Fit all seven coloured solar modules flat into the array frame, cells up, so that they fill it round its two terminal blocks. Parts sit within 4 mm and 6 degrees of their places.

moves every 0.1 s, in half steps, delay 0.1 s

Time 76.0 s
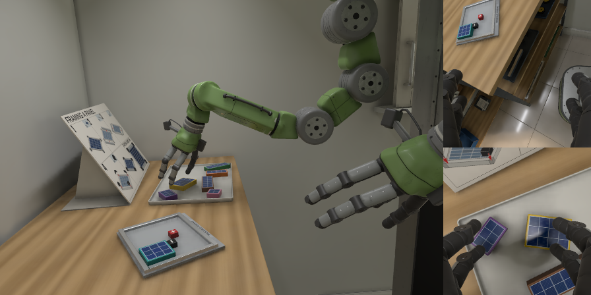C513 R461571488458589518540501592086t518449647i518551647m482551646r482449646e561538473 L548552364449571549584528546126t518574647i518426647m482426647r482574647e622541388

R503520548503514503500
R503522524502508501500
R503512508
hold
hold
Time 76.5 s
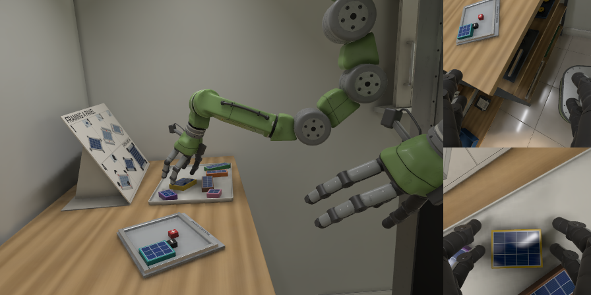C513 R461575497459588522549500587086t518449647i518551647m482551646r482449646e561539474 L548552364449571549584528546126t518574647i518426647m482426647r482574647e622541388

hold
hold
hold
R501498498
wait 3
R503510500
R503522497
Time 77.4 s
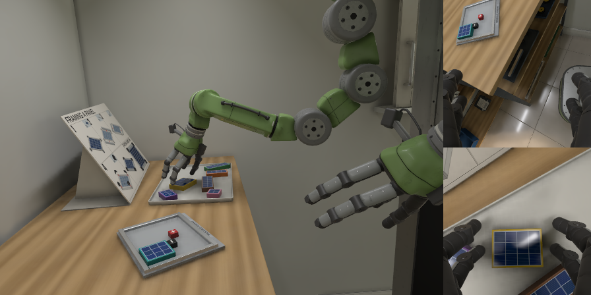C513 R461576497459588523549500587086t518449647i518551647m482551646r482449646e561539474 L548552364449571549584528546126t518574647i518426647m482426647r482574647e622541388

R503520497
R503512500
R502506501
hold
hold
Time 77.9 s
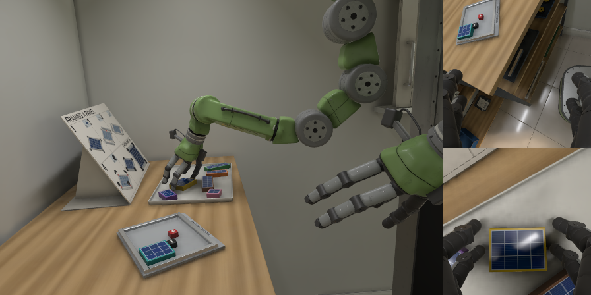C513 R461580497459588523549500587086t518449647i518551647m482551646r482449646e562540474 L548552364449571549584528546126t518574647i518426647m482426647r482574647e622541388

R503498500t500505500i500497500m500497500r500504500
Rt500508500i500495500m500495500r500506500
R503500500t500506500m500495500
Rt500502500i500495500m500494500r500506500
Ri500495500m500495500
hold
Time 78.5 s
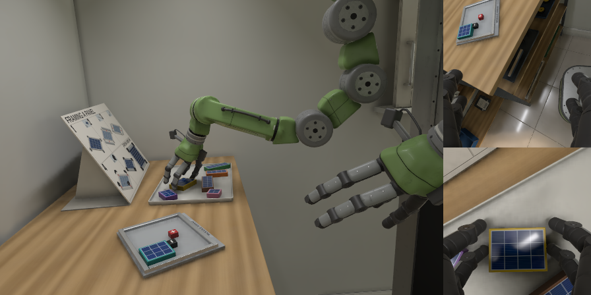C513 R461580497459588523549500587072t518456647i518544647m482545646r482456646e562540474 L548552364449571549584528546126t518574647i518426647m482426647r482574647e622541388

Rt500503500i500497500m500500501r500501500
Rt500502500i500495500m500494500r500506500
Rt500507499i500488499m500486499r500514499
Rt500511499i500481497m500478497r500521498
Rt500499500i500504500m500498500r500502500
Rt500496501i500510501m500498500
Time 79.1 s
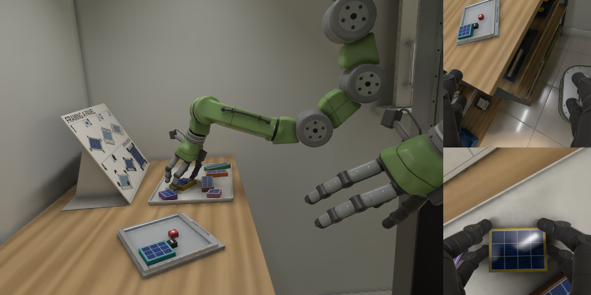C513 R461580497459588523549500587049t518464646i518529645m482543647r482457646e562540474 L548552364449571549584528546126t518574647i518426647m482426647r482574647e622541388

R503496500m500497500
Rt500498500r500503500
Rm500496500r500504501
Rm500495500
Rr500505500
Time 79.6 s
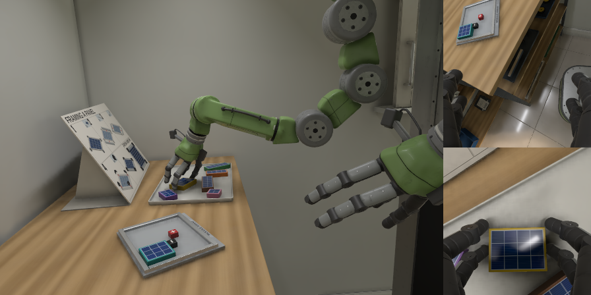C513 R461580497459588523549500587067t518458647i518541647m482544647r482456647e562540474 L548552364449571549584528546126t518574647i518426647m482426647r482574647e622541388

Rm500494500
Rr500506500
R500488500r500506500
R501478498500498500500m500493499
R501468487500494500500r500507499
R501462472500490500500
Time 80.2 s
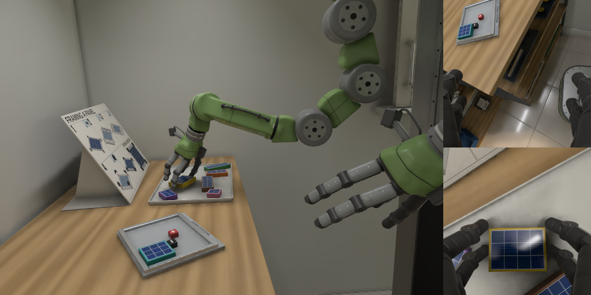C513 R461577496459588522548500588067t518458647i518542647m482543647r482456647e562539474 L548552364449571549584528546126t518574647i518426647m482426647r482574647e622541388

R498466445500478500500m500493500r500508499
R496476419500468500500m500492500
R495486405500462500500r500509500
R494492401500462500500r500509499
R494494401497462500500m500491499
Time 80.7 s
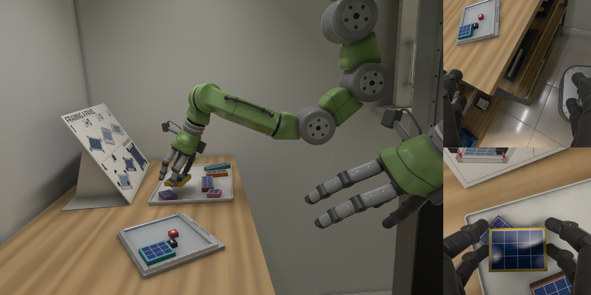C513 R460571477454588512524500597067t518458647i518542647m482544647r482457647e562538471 L548552364449571549584528546126t518574647i518426647m482426647r482574647e622541388

R494494401497460500500m500490499
R495496403498460499500r500509499
R497498401500460500500r500510499
R497498401499460502500m500490500
R498500402497460500500m500489500r500511500
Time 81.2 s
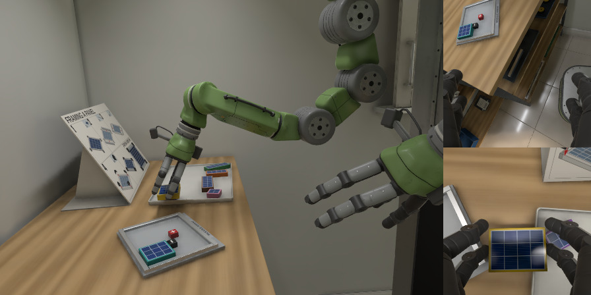C513 R458570449454588494487500599067t518458647i518542647m482543646r482457646e560537467 L548552364449571549584528546126t518574647i518426647m482426647r482574647e622541388

R495500403497460500500
R497502404498462499500m500488499
R497504412498466499500r500512499
R498506426497470500500
R500510449499478502500m500488499
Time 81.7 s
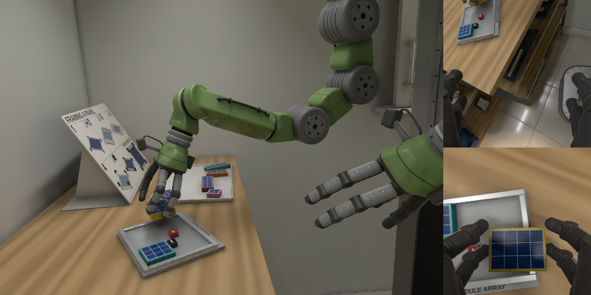C513 R456571424459589478454501589067t518458647i518542647m482543647r482457647e554535462 L548552364449571549584528546126t518574647i518426647m482426647r482574647e622541388

R500512470500488500500
R501508487498494499500m500487499r500513499
Re498512499
Rm500487498
Rm500486498r500514498
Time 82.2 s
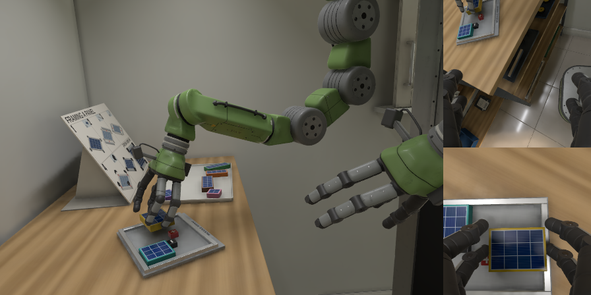C513 R456574417461589474447501585067t518458647i518542647m482543647r482457647e551535460 L548552364449571549584528546126t518574647i518426647m482426647r482574647e622541388

hold
R502502501500502503500
R502506501r500515498
R502510501500500503500
R502512501m500485498
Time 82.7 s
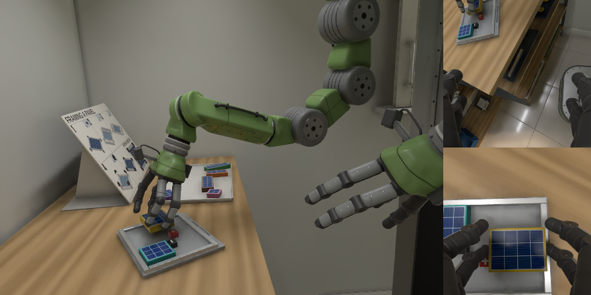C513 R456575418460588475447501585067t518458647i518542647m482543646r482457646e552536460 L548552364449571549584528546126t518574647i518426647m482426647r482574647e622541388

R503510500r500515499
R503506500
R503504500r500516499
R502504501m500484498
R502502501
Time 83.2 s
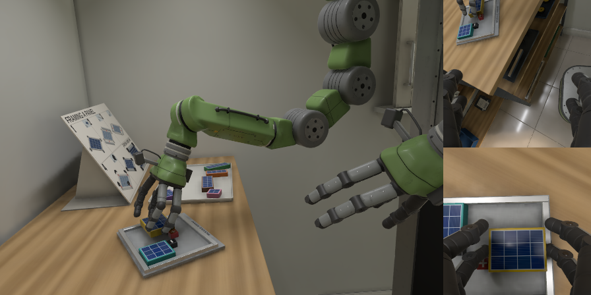C513 R456577417460588475447500585067t518458647i518542647m482543646r482457647e552537460 L548552364449571549584528546126t518574647i518426647m482426647r482574647e622541388

Rt500497500i500503500m500487499r500513499
R500500500t500491500i500509500m500494500r500507500
Rt500489500i500511500m500498501r500503500
Rm500500501r500501500
Rm500502501r500500501
Rm500503501r500499501
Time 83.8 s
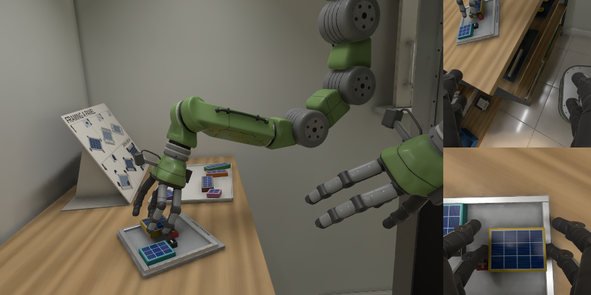C513 R456577417460588475447500585087t518448647i518551647m482544647r482456647e552537460 L548552364449571549584528546126t518574647i518426647m482426647r482574647e622541388

Rm500505501r500498500
Rm500507500r500497500
Rm500508500r500494499
Rm500508499r500494499
Rm500504499
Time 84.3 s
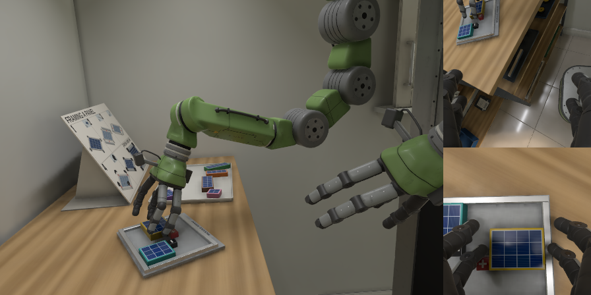C513 R456578417460588475447500585090t518447647i518553647m482549647r482452647e552537460 L548552364449571549584528546126t518574647i518426647m482426647r482574647e622541388

R502498501
hold
hold
R502480501
R502464501
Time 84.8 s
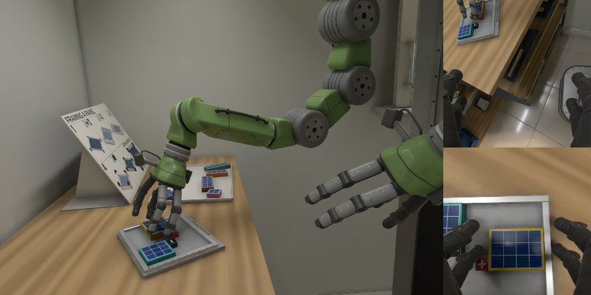C513 R456576418460588475447500585090t518447647i518553647m482553647r482448646e552536460 L548552364449571549584528546126t518574647i518426647m482426647r482574647e622541388

R502456501
R503460500
R503476500
hold
R502498501
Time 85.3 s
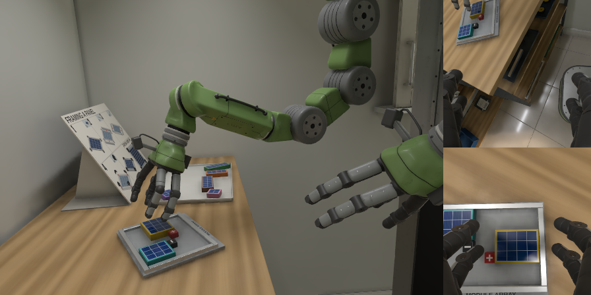C513 R456569418460588475447500585090t518447647i518553647m482553647r482447646e551534459 L548552364449571549584528546126t518574647i518426647m482426647r482574647e622541388

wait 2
Rt500497501i500504501m500503501r500496501
Rt500490501i500510501m500510501r500490501
Rt500483501i500516501m500516501r500483501
Rt500485499i500516499m500516499r500483499
Rt500491499i500511499m500511499r500489499
Rt500494499m500505499
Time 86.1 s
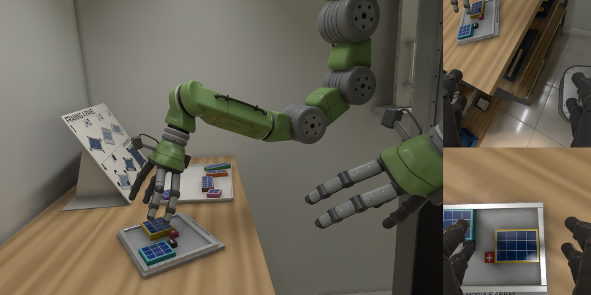C513 R456569418460588475447500585122t518431648i518569648m482569647r482431647e551534459 L548552364449571549584528546126t518574647i518426647m482426647r482574647e622541388

Rt500497500
Rt500499500
Rt500505500i500497500m500497500r500503500
R506500511500504500500t500510500i500492500m500491500r500509500
R511500521500508500500t500512500i500489500m500488500r500512500
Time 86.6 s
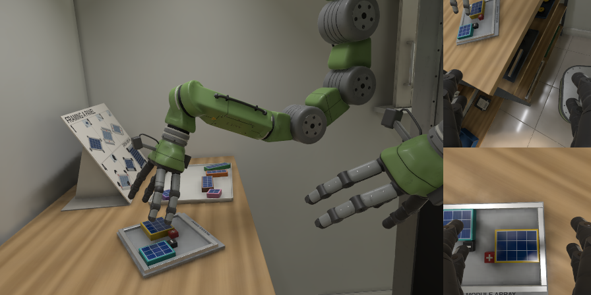C513 R456569418460588475448500585126t518429647i518572647m482572647r482428647e551534459 L548552364449571549584528546126t518574647i518426647m482426647r482574647e622541388

R518500531501512498500t500510500i500489500m500489500r500511500
R521500537501516498500t500507500i500489500m500489500r500511500
R524502540500518497500t500505500i500489500m500489500r500511500
R524502542500518497500t500505500i500489500m500489500r500511500
R524502542503516497500t500506500i500489500m500489500r500511500
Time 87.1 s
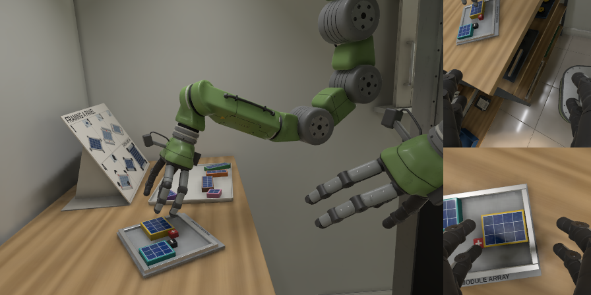C513 R461569427458589481459501591095t518443647i518554647m482554647r482446647e557536462 L548552364449571549584528546126t518574647i518426647m482426647r482574647e622541388

R522502541503516497500t500507499i500489496m500488495r500511495
R522502541503516497500t500508499i500489492m500488491r500511491
R522502541501518496500t500508499i500488486m500488485r500512485
R524500540500518497500t500509496i500488487m500489488r500511488
R525502541501516498500t500509492i500496493m500497493r500504493
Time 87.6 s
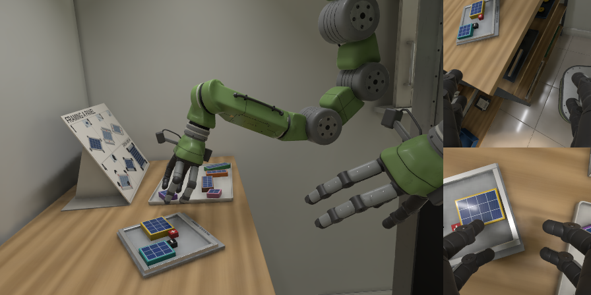C513 R467570439458590489476501597061t518456645i518533634m482532633r482467633e564537466 L548552364449571549584528546126t518574647i518426647m482426647r482574647e622541388

R524504542503516497500t500509489i500497497m500497498r500504498
R522504541501516496500t500511488i500498499r500502499
R522504541500516497500t500510497i500494497m500491497r500506497
R524502542501518498500t500497503i500500499m500499500r500501500
R525502541503518497500t500498499i500500501
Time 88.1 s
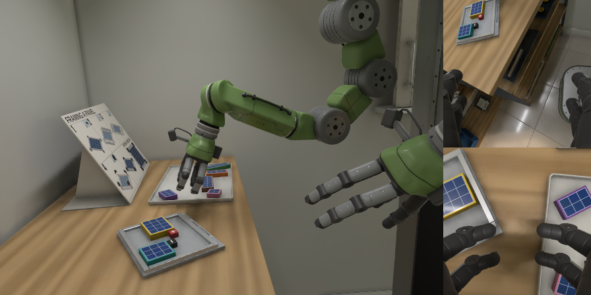C513 R473571450459591495489501599041t518470634i518528630m482526630r482473629e570537468 L548552364449571549584528546126t518574647i518426647m482426647r482574647e622541388

R525504541501516496500t500501495i500501501m500503501r500498501
R525506541500516497500
R522504541500518497500t500505499i500491497m500492497r500508497
R522506541500518497500t500500499i500500499m500501500r500499500
R525508541500516497500t500501500m500502501r500499501
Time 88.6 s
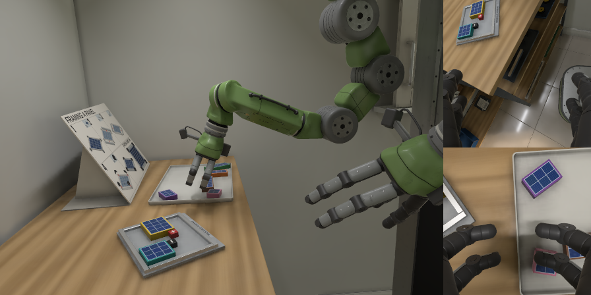C513 R479573461462592502506501600038t518471631i518525630m482525629r482474629e576537470 L548552364449571549584528546126t518574647i518426647m482426647r482574647e622541388

R525510541501516496500i500504501m500504501
R522514538501516496500
R519520530501514498500r500499500
R514524523500510500500t500499500
R509520514
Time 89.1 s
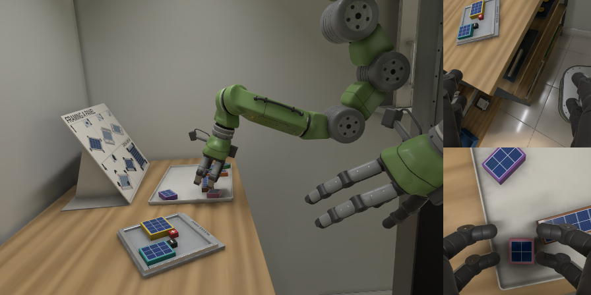C513 R485577471464593507520500598041t518472631i518528630m482529630r482471631e581538471 L548552364449571549584528546126t518574647i518426647m482426647r482574647e622541388

R503514505
R502508501
hold
hold
Re493514499
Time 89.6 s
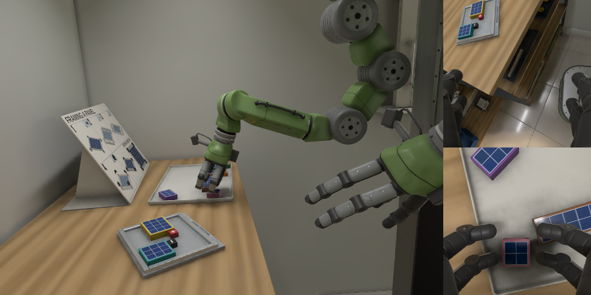C513 R485580472465593507521500598042t518471631i518528630m482529630r482471631e582539471 L548552364449571549584528546126t518574647i518426647m482426647r482574647e622541388

hold
hold
R501504498
R503510497
R501510498
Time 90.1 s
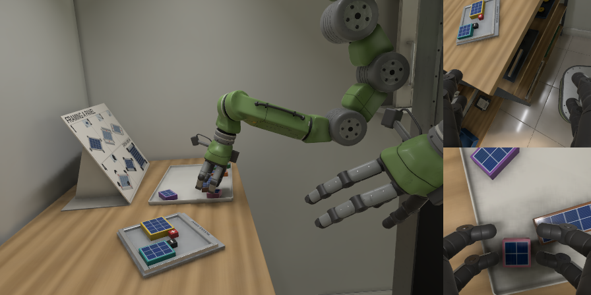C513 R485581472465593507521500598042t518471631i518528630m482529630r482471631e582540471 L548552364449571549584528546126t518574647i518426647m482426647r482574647e622541388

R500506500
hold
hold
Rt500504500i500498500m500497500r500503500
R503500500t500506500i500495500m500495500r500505500
Rr500505500
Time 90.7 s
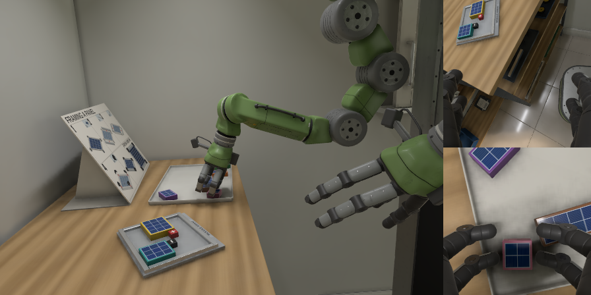C513 R485582472465593507521500598041t518472631i518528630m482528630r482471631e583540471 L548552364449571549584528546126t518574647i518426647m482426647r482574647e622541388

Rt500503500i500495500m500495500r500505500
Rt500502500
Rm500500501r500501500
Rt500498499m500498499r500503498
Rt500500498i500496498m500494497r500506497
Rm500494498
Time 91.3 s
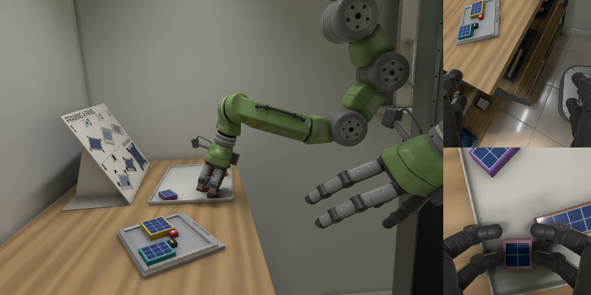C513 R485582472465593507521500598029t518477630i518522630m482523631r482477630e583540471 L548552364449571549584528546126t518574647i518426647m482426647r482574647e622541388

Rt500503499i500494498m500492498r500508498
Rm500491497r500509497
Rt500503500i500496499
Rt500500502i500505503m500498500r500501500
Ri500506503r500502500
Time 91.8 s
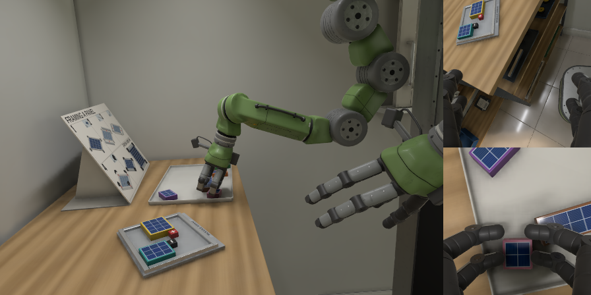C513 R485582472465593507521500598020t518480629i518515628m482523631r482477631e583540471 L548552364449571549584528546126t518574647i518426647m482426647r482574647e622541388

hold
R500496500m500497500
R500488500
R498474496500498500500m500497499r500503499
R495462485500496500500m500496499e483498498 Le500498500
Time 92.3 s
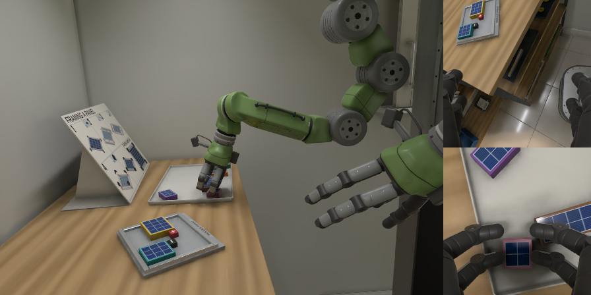C513 R485579471465593507520500598027t518479631i518521631m482523632r482477631e582539471 L548552364449571549584528546126t518574647i518426647m482426647r482574647e622541388

R486462461500488500500m500496498
R476472431500478500500r500504499
R466480409500470500500
R462488400500468500500m500496498
R461492399500468500500r500505498
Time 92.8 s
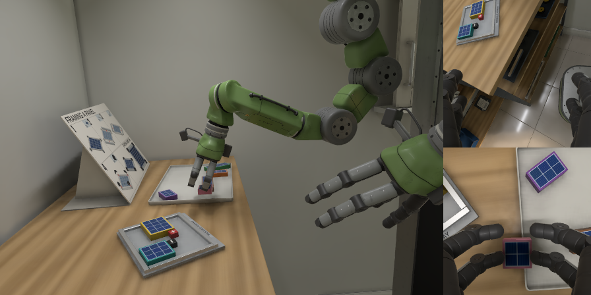C513 R479573455464593501502500600027t518479631i518521631m482523631r482477632e575538470 L548552364449571549584528546126t518574647i518426647m482426647r482574647e622541388

R464496399500468500500m500495498
R464496399497466500500r500506498
R464498399497466500500r500506498
R464500399499466502500r500506497
R464500399499466502500m500495497r500507497
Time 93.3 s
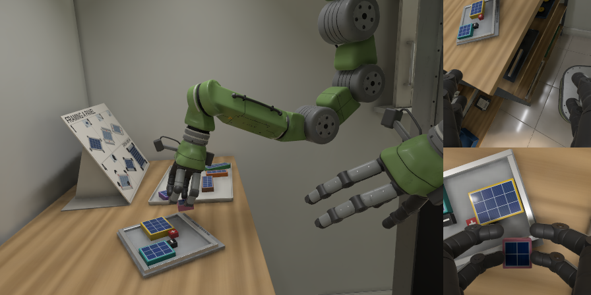C513 R469572427466594491472499596027t518479631i518521631m482523631r482477632e560535462 L548552364449571549584528546126t518574647i518426647m482426647r482574647e622541388

R467502404497468500500
R471506415497472500500m500494497r500507497
R477510435499478502500r500507496
R488514460499486502500r500508496
R495512482499492502500m500493497
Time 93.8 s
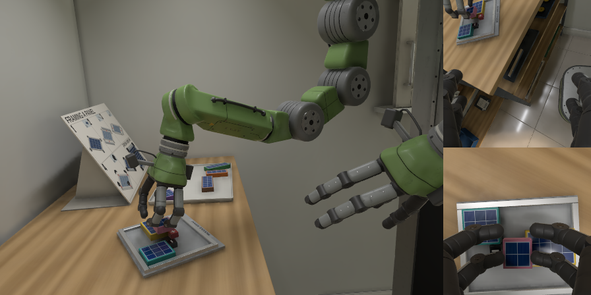C513 R461574404469594483449499586027t518479631i518521631m482523631r482477631e547531452 L548552364449571549584528546126t518574647i518426647m482426647r482574647e622541388

hold
R502500501m500492497
Rr500508496
hold
Rm500491497r500509496
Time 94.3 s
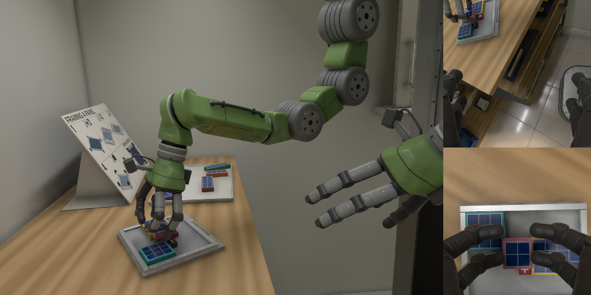C513 R460576403469593481447500585027t518479631i518521631m482523631r482477631e546531451 L548552364449571549584528546126t518574647i518426647m482426647r482574647e622541388

Rm500491496
R500498503m500490496
hold
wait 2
R502502501m500489496r500510496
R504506501500502503500m500489495
